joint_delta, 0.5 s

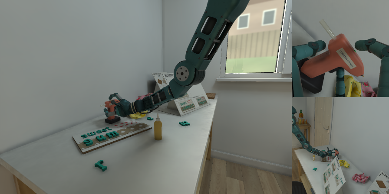R joints 2 22 42 93 -45 -43, 676 88 99, 99 16 2, 13 -88 45, 63, tips 0 -40 148, 35 20 147, -34 20 147. Torso joints 743. Base. Camera -29 463 287, 72 -67 -19, -68 -73 -3

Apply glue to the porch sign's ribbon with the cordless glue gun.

R500500499500500499492t500506492i495497491m499501500 B500500500
